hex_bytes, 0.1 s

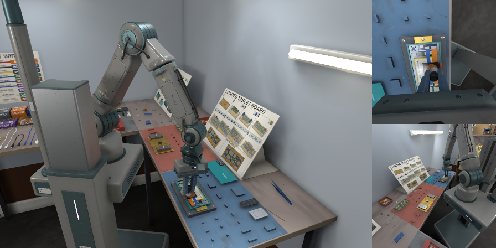R 8 590 734, -8 100 -2, -93 -8 -37, 17. Base. Camera 636, 0 41 91, 100 0 0

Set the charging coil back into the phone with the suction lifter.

7FF7FE80A76D81B804FFF800800800
